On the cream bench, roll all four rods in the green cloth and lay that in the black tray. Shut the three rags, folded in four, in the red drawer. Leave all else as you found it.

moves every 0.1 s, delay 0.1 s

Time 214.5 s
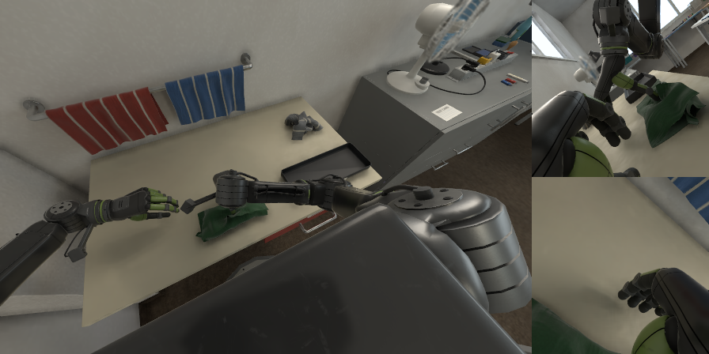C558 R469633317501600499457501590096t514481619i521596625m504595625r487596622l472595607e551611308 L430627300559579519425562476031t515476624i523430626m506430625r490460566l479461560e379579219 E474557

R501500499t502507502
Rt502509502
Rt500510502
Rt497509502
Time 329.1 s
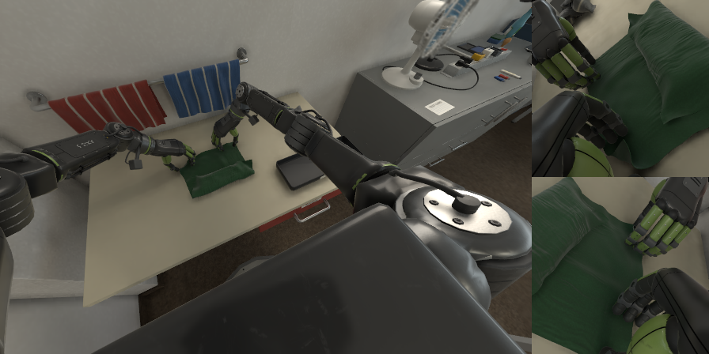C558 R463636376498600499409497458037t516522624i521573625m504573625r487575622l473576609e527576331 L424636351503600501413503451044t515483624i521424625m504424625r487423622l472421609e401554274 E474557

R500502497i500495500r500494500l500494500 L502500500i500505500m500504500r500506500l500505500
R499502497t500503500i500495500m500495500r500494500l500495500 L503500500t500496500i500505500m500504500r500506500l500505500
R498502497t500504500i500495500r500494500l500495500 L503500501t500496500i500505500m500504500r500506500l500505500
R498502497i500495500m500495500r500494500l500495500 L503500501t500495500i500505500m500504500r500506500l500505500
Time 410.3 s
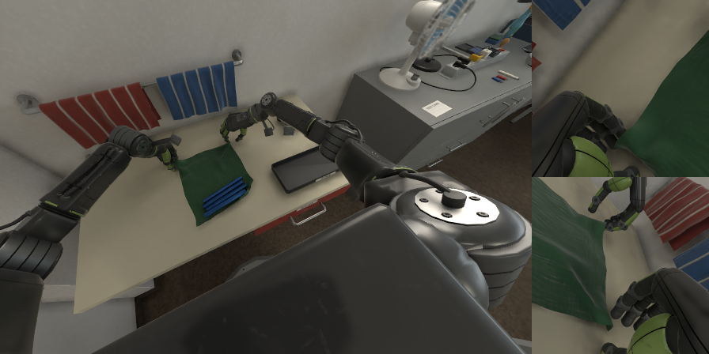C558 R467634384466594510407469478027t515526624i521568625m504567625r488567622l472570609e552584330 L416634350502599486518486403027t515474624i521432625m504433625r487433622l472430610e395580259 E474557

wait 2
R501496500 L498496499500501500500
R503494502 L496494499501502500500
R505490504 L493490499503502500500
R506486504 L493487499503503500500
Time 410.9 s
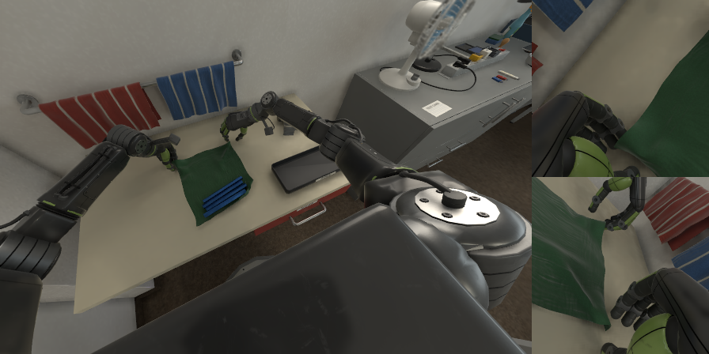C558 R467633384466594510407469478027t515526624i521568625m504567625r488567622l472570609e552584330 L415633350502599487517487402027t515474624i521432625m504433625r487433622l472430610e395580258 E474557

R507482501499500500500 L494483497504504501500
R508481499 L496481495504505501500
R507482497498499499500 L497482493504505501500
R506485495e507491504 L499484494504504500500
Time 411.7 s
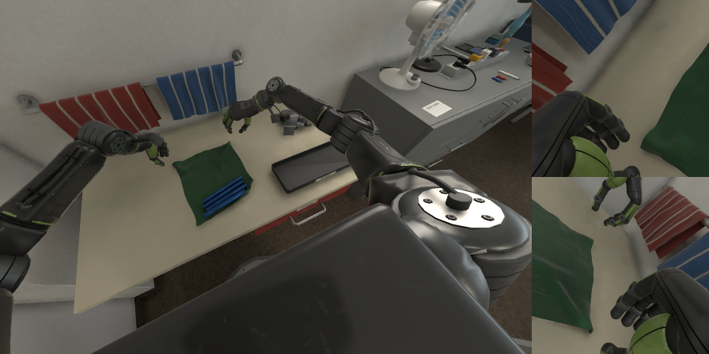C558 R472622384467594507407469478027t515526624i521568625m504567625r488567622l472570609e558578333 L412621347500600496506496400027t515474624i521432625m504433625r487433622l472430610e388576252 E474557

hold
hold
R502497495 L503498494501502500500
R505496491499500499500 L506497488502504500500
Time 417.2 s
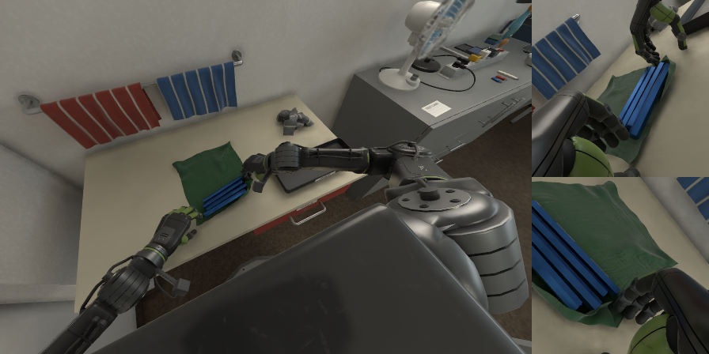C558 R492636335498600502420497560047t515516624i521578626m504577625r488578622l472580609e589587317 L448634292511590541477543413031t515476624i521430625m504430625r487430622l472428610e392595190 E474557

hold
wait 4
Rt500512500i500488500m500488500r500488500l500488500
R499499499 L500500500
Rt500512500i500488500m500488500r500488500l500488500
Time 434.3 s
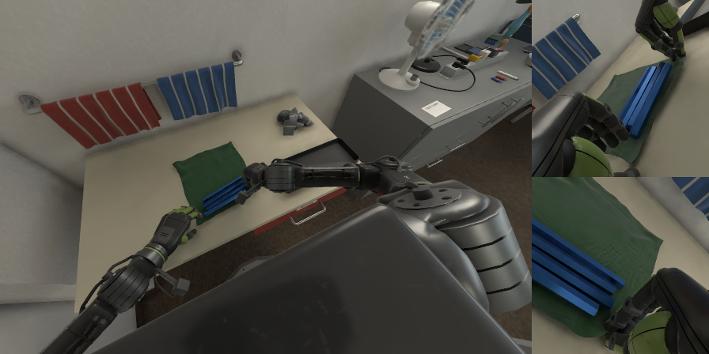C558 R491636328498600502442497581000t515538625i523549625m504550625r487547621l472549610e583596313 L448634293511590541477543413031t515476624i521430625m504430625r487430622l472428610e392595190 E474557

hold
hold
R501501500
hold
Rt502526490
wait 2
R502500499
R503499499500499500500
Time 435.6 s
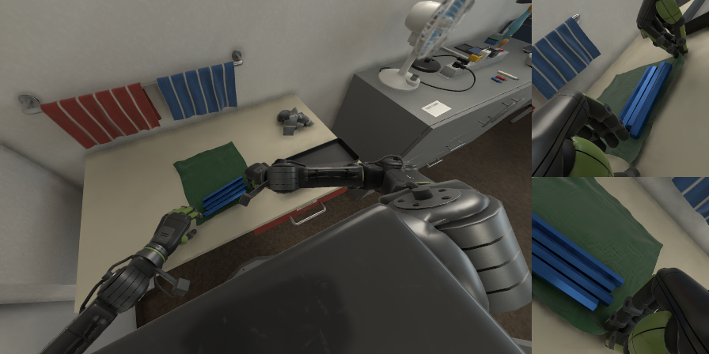C558 R493635326498600503439496579000t515538625i523549625m504550626r487547621l472549610e585595313 L448634293511591541477543413031t515476624i521430625m504430625r487430622l472428610e392595190 E474557

R504495498
R502496498500498500500
hold
R501499500
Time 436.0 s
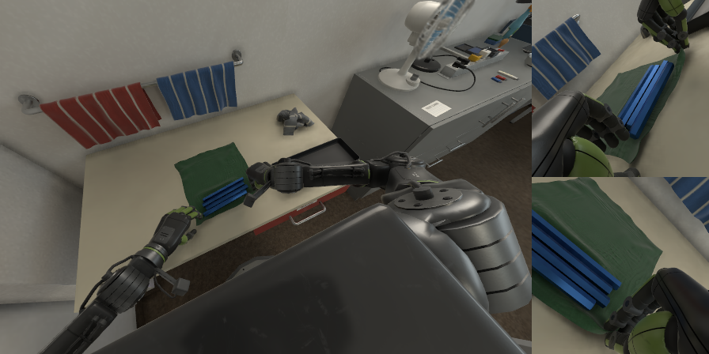C558 R494633326497600504437495577000t515538625i523549625m504550626r487547621l472549610e588592313 L448634293511591541477543413031t515476624i521430625m504430625r487430622l472428610e392595190 E474557

hold
hold
hold
hold
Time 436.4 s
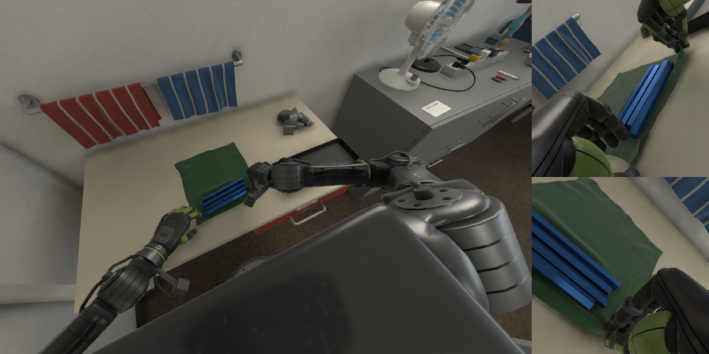C558 R494633326497600504437495577000t515538625i523549625m504550626r487547621l472549610e588592313 L448634293511590541477543413031t515476624i521430625m504430625r487430622l472428610e392595190 E474557

hold
hold
L500499500499498500500t500506500i500495500m500495500r500495500l500495500
L501499501498497501500
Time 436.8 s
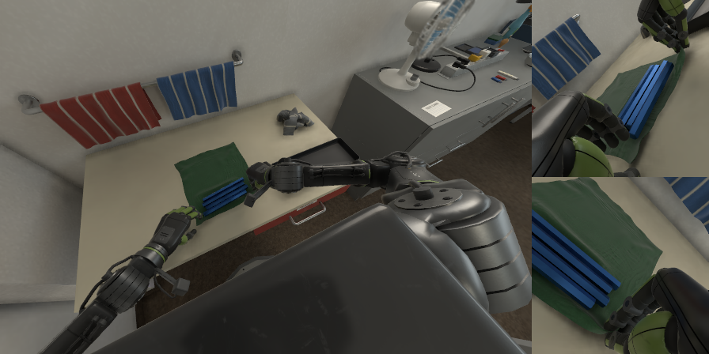C558 R494633326497600504437495577000t515538625i523549625m504550626r487547621l472549610e588592313 L448634293511591541477542412031t515476624i521430625m504430625r487430622l472427610e392595190 E474557

L501498502496495501500t500505500
L501498502495494501500t500504500i500498500m500498500e503508509
L501498502495492501500
L501497503494491501500t500501500
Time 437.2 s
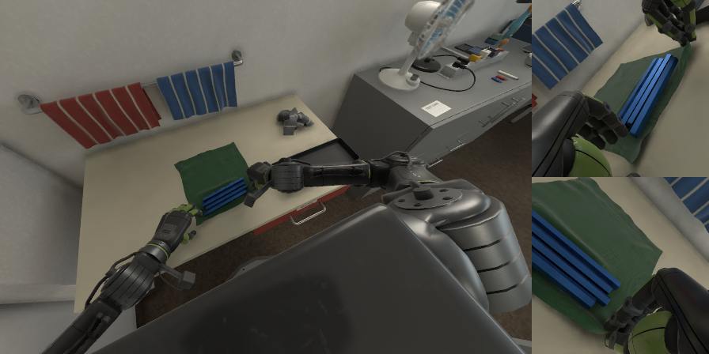C558 R494633326497600504437495577000t515538625i523549625m504550626r487547621l472549610e588592313 L448633293506593536484536408042t515482624i521425625m504425625r487425622l472423610e393598193 E474557

L502497503493491501500
L502498504493491501500t500499500
L501499504493491500500
L501499503494491500500
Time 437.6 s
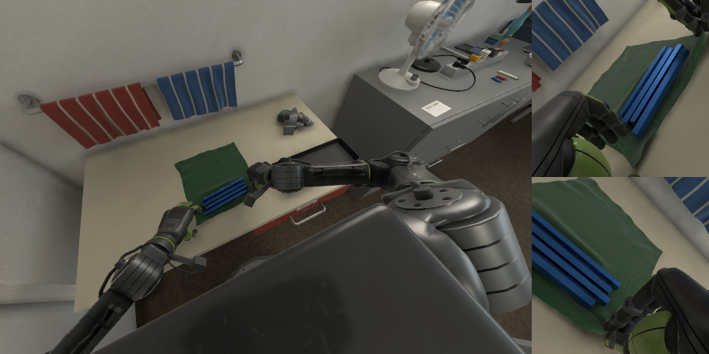C558 R494633326497600504437495577000t515538625i523549625m504550626r487547621l472549610e588592313 L448633295501596527497527404042t515482624i521425625m504425625r487425622l472423610e398605198 E474557

L501499504494491500500
L501500504494491500500
L501500504494491500500
L502500504493490499500
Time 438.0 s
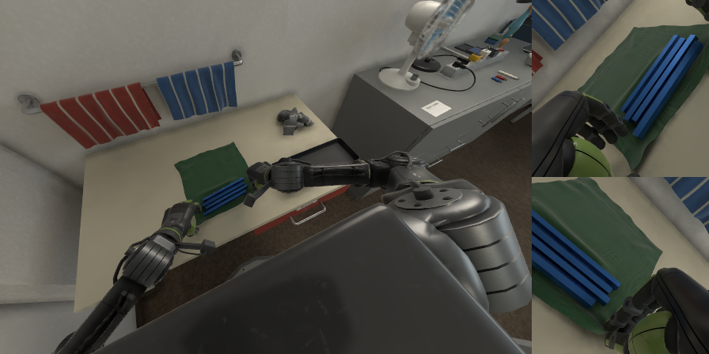C558 R494633326497600504437495577000t515538625i523549625m504550626r487547621l472549610e588592313 L449633296498598517510517402042t515481624i521425625m504425625r487425622l472423610e404611205 E474557

L502501503493491499500
L501502503493492499500
L500504502494493499500
L500505501496495499500
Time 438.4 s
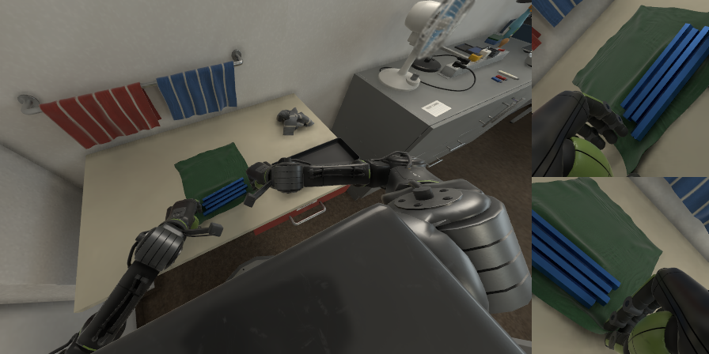C558 R494633326497600504437495577000t515538625i523549625m504550626r487547621l472549610e588592313 L449634297498600506523507403042t515481624i521425625m504425625r487425622l472423610e410615213 E474557

L499505500497498499500
L499504500
hold
hold
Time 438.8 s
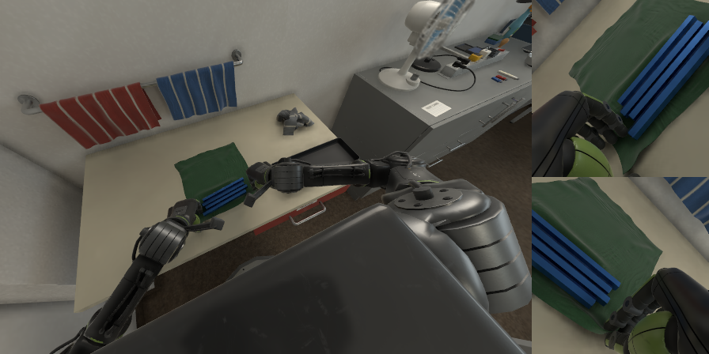C558 R494633326497600504437495577000t515538625i523549625m504550626r487547621l472549610e588592313 L449636297500600503526503403042t515482624i521425625m504425625r487425622l472423610e412616215 E474557

L500501500500499500500t500495500i500505500m500505500r500505500l500509500
hold
L499501501i500505500m500505500r500505500l500504500
Lt501495500i500505500m500505500r500505500l500502500
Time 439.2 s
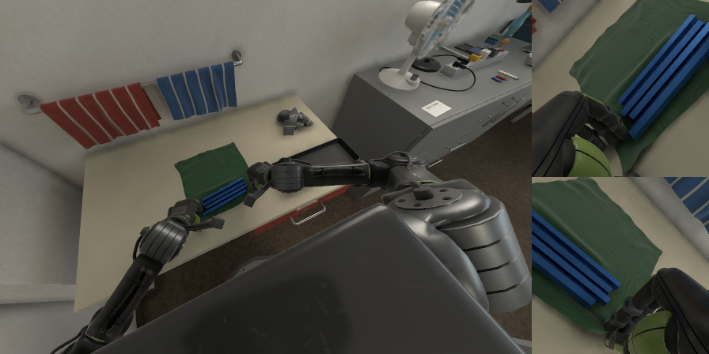C558 R494633326497600504437495577000t515538625i523549625m504550626r487547621l472549610e588592313 L449636297500600502527502404036t514480624i521429625m504429625r487429622l472430610e413617216 E474557

L499501501i500505500m500505500
L500501502t500495500
L500501502t500494500
L499501501t500494500
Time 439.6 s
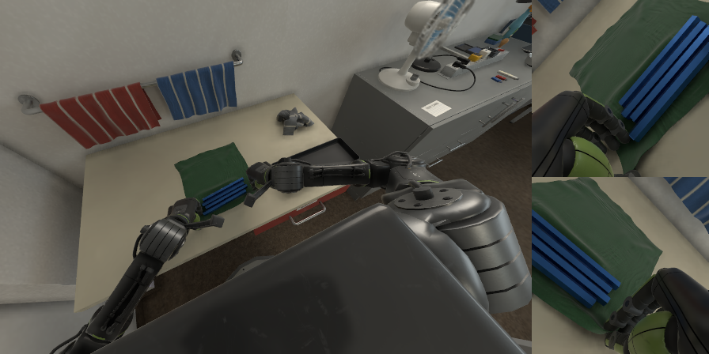C558 R494633326497600504437495577000t515538625i523549625m504550626r487547621l472549610e588592313 L449636298500600502527502404029t515478625i521434625m504434625r487433622l472431610e413617216 E474557

L499501501t501495499i500502500m500502500r500507500l501507500
L499501501t501490498i500506499m500504499r500508500l501508500
Lt500497500i500499500m500499500r500499500l500499499e496498501
Lt500498500i500498500m500498500
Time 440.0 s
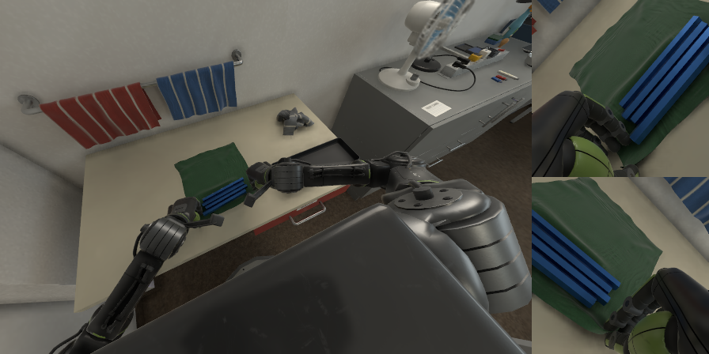C558 R494633326497600504437495577000t515538625i523549625m504550626r487547621l472549610e588592313 L449636299500600502527502404019t515471624i521438625m504437625r487439622l473437610e413617217 E474557

Lt500501501
Ll500498500
Lt500496500i500504500m500505500r500506500l500505500
Lr500506500l500505500
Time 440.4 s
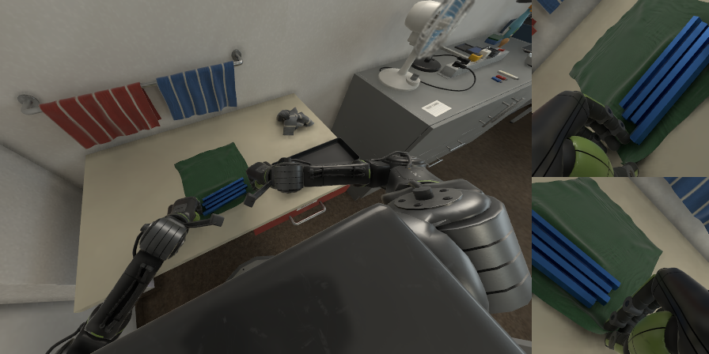C558 R494633326497600504437495577000t515538625i523549625m504550626r487547621l472549610e588592313 L448636299500600502527502404021t515470624i521435625m504434625r487433622l472432609e412616217 E474557

L499500500t500495500i500504500l500505500
Li500504500m500505500r500506500l501505500
Lt500496500i500504500m500505500r500506500
Lt500495500i500504500m500505500r500506500l500505500
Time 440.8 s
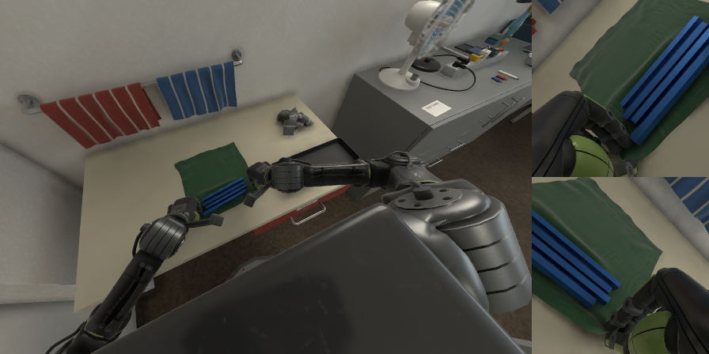C558 R494633326497600504437495577000t515538625i523549625m504550626r487547621l472549610e588592313 L448636299500600502527502404012t516467625i521440625m504441625r487441622l472439609e411616217 E474557

Lt499495500i500505500m500505500r501506500l500504500
Lt500494500i500505500m500505500r500506500l500504500
Lt500494499i500505500m500505500r500506500l500505500
Lt500493499i500505500m500505500r500505499
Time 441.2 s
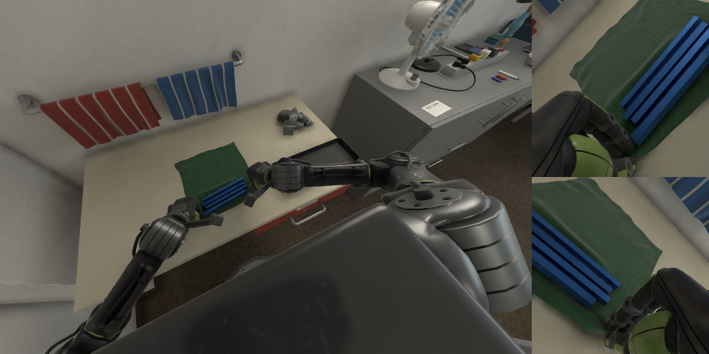C558 R494633326497600504437495577000t515538625i523549625m504550626r487547621l472549610e588592313 L448636299500600502527502404002t515463625i521446625m504447625r487449622l472444609e411616217 E474557

Lt500492500i500505500m500505500l500505500
Li500506499m500505500l500505500
Lt500492499r500501500
Lt500489497i500507498m500504499
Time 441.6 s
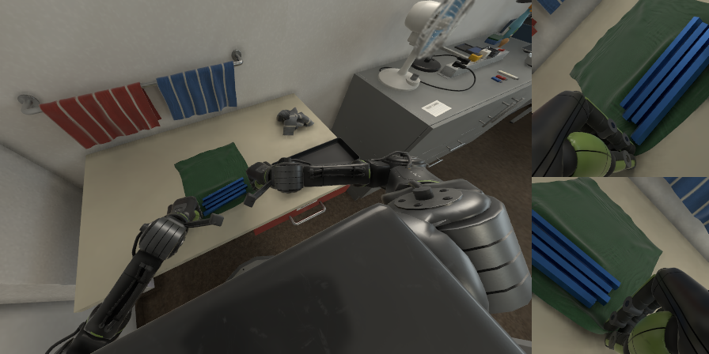C558 R494633326497600504437495577000t515538625i523549625m504550626r487547621l472549610e588592313 L448636299500600503527503404000t515460626i521450626m504451626r487453621l472450609e411616217 E474557

Lt501481493i499510496m501505497
Lt502473490i498514494m501507496
Lt503474489i497515493
Lt503476490
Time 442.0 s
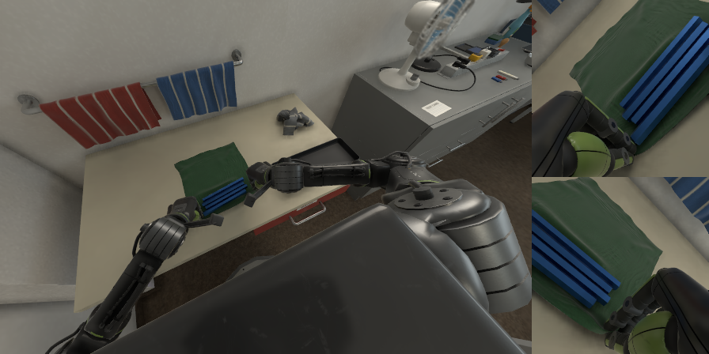C558 R494633326497600504437495577000t515538625i523549625m504550626r487547621l472549610e588592313 L448636299500600502527502404000t515455625i523449626m504455625r487453621l472451609e412616217 E474557

Lt503477490
L499499500i494511495
hold
L499499501
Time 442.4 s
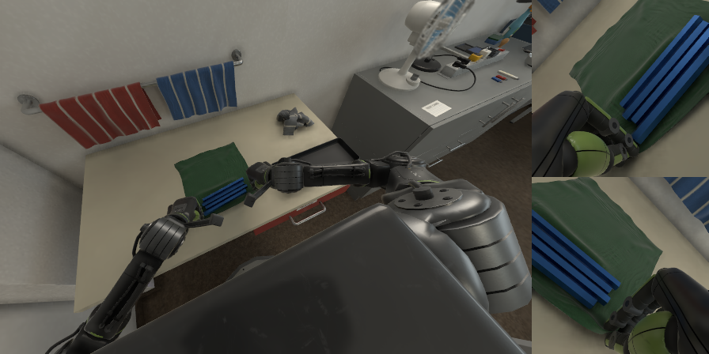C558 R494633326497600504437495577000t515538625i523549625m504550626r487547621l472549610e588592313 L448636299499600502527503404000t515449623i524452625m504454625r487453621l472451609e411616217 E474557

Li497513494
L499499500t503483492i497514494
L499499500
Li494511495
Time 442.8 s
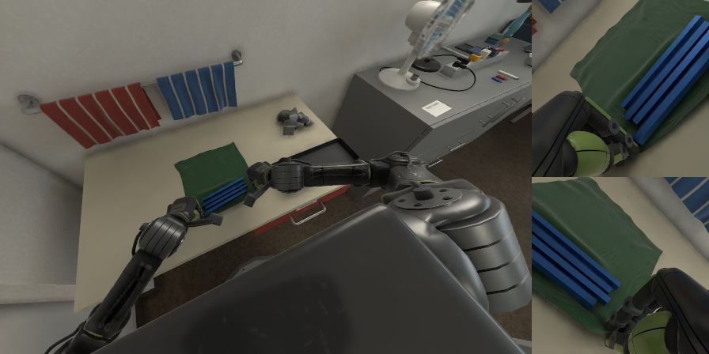C558 R494633326497600504437495577000t515538625i523549625m504550626r487547621l472549610e588592313 L448636299499600503527503404000t516448623i526453625m504454625r487453621l472451609e411616217 E474557

L500499500
L500499500
hold
hold
L500498499500501500500
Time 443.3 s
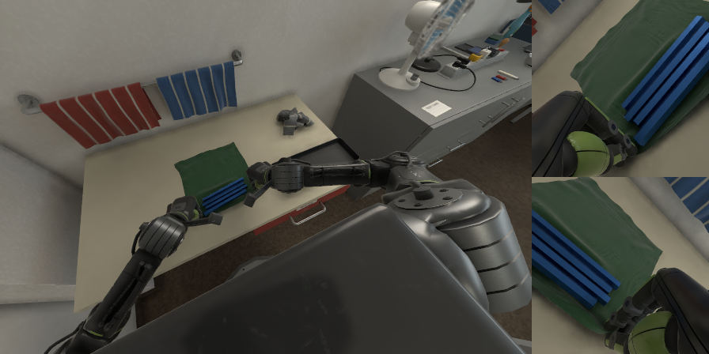C558 R494633326497600504437495577000t515538625i523549625m504550626r487547621l472549610e588592313 L448636300499600503527503404000t514448623i523452625m504454625r487453621l472451609e411616217 E474557

L500496498
L499495497500501500500
L499494496
L500493496501502501500
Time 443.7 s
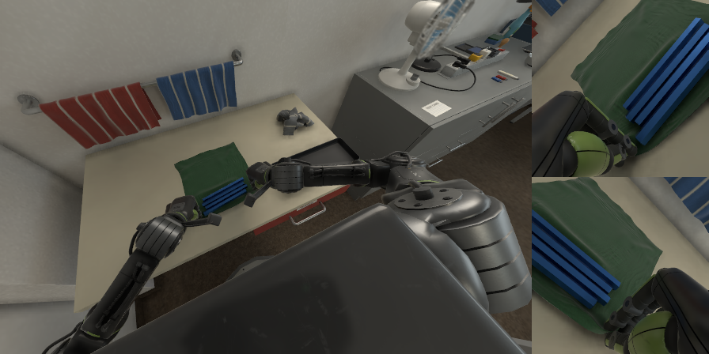C558 R494633326497600504437495577000t515538625i523549625m504550626r487547621l472549610e588592313 L448635299500600503525503403000t514448623i523452625m504454625r487453621l472451609e411615217 E474557

L500493496
L500495497500501500500
L500496498
hold
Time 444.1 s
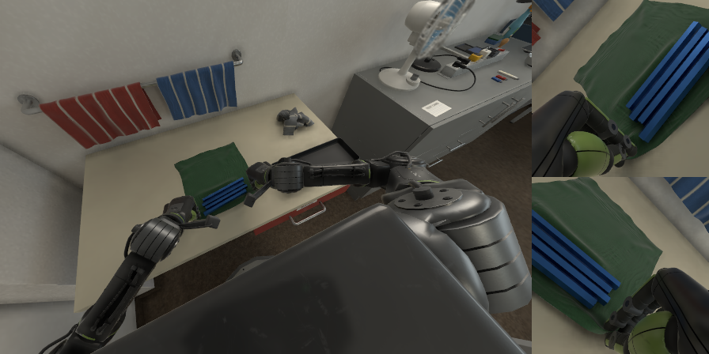C558 R494633326497600504437495577000t515538625i523549625m504550626r487547621l472549610e588592313 L447632298499600503524503403000t514448623i523452625m504454625r487453621l472451609e410615217 E474557

L500499499
Lt501509502i498498500m500495500r500496500l500496500
Lt500509502i499498501
Lt500509501m499496501
Lt499509501i500498501
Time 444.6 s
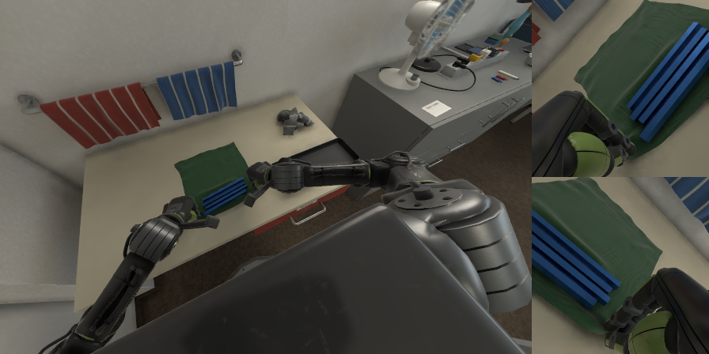C558 R494633326497600504437495577000t515538625i523549625m504550626r487547621l472549610e588592313 L447632298499600503524503403000t514449622i522451625m504453624r487451621l472448609e410615217 E474557

Lt499507501i501499501
Lt499506501
Lt498507501m499496502
Lt498505500i501498501
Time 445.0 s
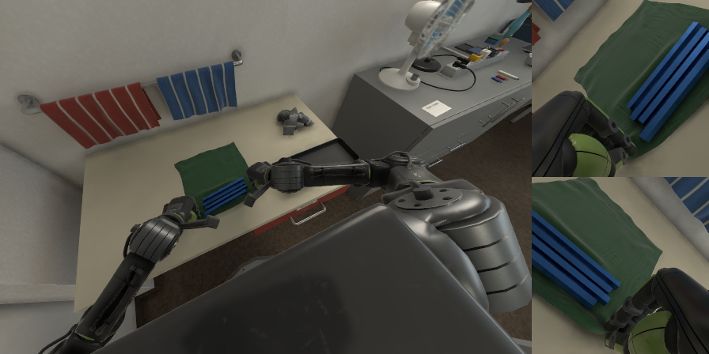C558 R494633326497600504437495577000t515538625i523549625m504550626r487547621l472549610e588592313 L447632298499600503524503403000t514450621i523452625m503453624r487449621l472447609e410615217 E474557

L500498499500501500500i502497501
R501498498 L499496499t497505500
R502496498 L498494500501501500500
R502496498 L497493500501502500500t497505500m499496502
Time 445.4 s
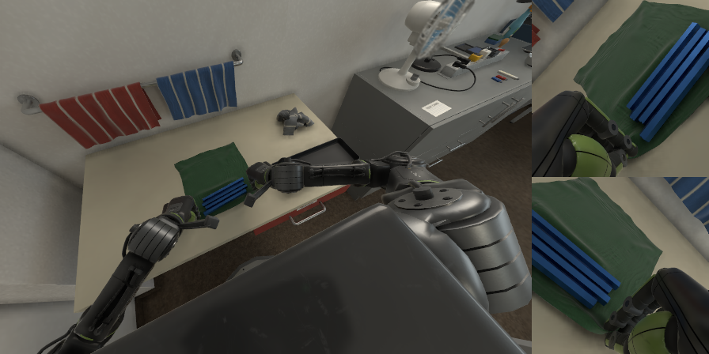C558 R494633325497600504437495577000t515538625i523549625m504550626r487547621l472549610e588592313 L447632298499600503523503403000t514451620i524453625m503453624r487449621l472447609e409615217 E474557

R502496498 L497493500500502500500i502495501
R502496497 L498493500t496505501
R502497498 L498493500500501500500i503494502
R501498499 Lt496505500
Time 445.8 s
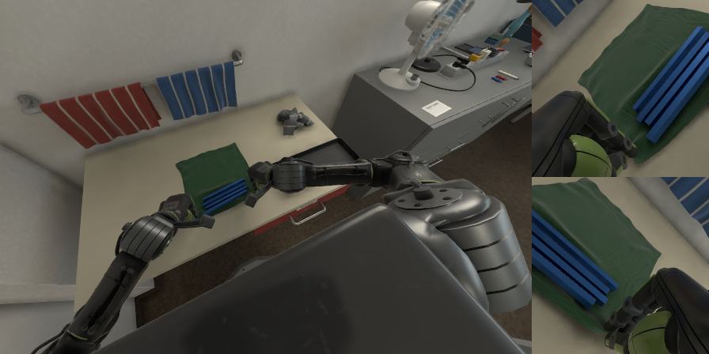C558 R495632325497600504437495577000t515538625i523549625m504550626r487547621l472549610e589591313 L446629298499600503521503402000t514452619i524454624m503453624r487449621l472447609e408614218 E474557

hold
hold
Lm499497502
L500499499500501500500t496501501i501498501r500499500
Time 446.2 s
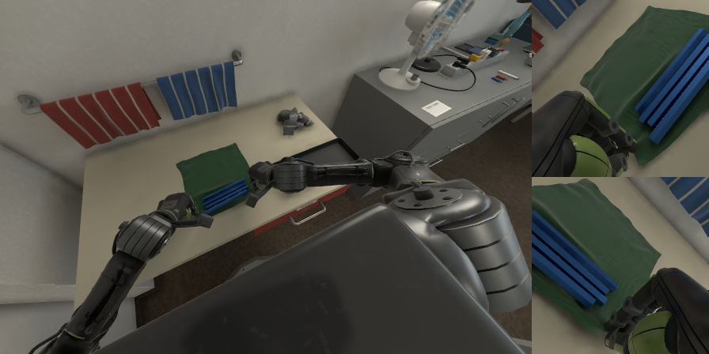C558 R496631325497600504437495577000t515538625i523549625m504550626r487547621l472549610e589591313 L446628298499600503520503402000t514453618i526449626m503452625r487449621l472447609e407613218 E474557

L499499498501502500500t496508502i500494501m498492502r500494501l500494501
L499499498503504501500t496519503i499486502m499481503r500489501l500486501
L499500497504506501500t499523502i498482501m500485500r500483500l500483500
L499500496505508501500t501518502m501486499
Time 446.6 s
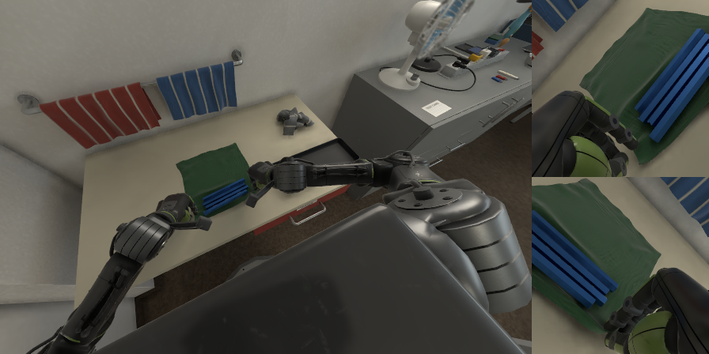C558 R495631325497600504437495577000t515538625i523549625m504550626r487547621l472549610e589591313 L446628298499600505517505402003t510461620i526443627m501443627r487444622l472441610e406613217 E474557

L499500495506509500500t502509502i499491500l501493499
L499501495507510500500t502502502i498498499r500496500l501497500
L499502496508511500500t502500502i497500499m501499500
L499502496508511500500t502499501l500499500
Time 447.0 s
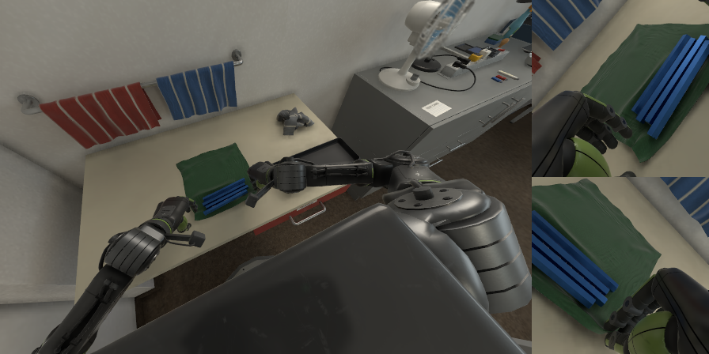C558 R496631325497600504437495577000t515538625i523549625m504550626r487547621l472549610e589591313 L445628297499599514503514401034t511478623i524429628m502430626r487431622l473429609e401609209 E474557

L499502496508510499500i499500499
R501499499 L499503497508510499500t502499500m501500499
L499503497508510499500i500500499
L499503498508509499500
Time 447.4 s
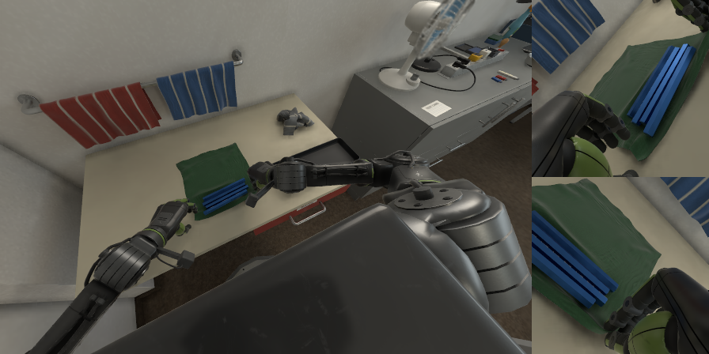C558 R496631325497600504437495577000t515538625i523549625m504550626r487547621l472549610e589591313 L445630296503597526488526404033t513477624i522430626m503430626r487430622l473428609e396603199 E474557

L500505498509509498500i499500500
L500506499509510498500t501499501
L500507500509510498500
L502507501508508497500i500501500
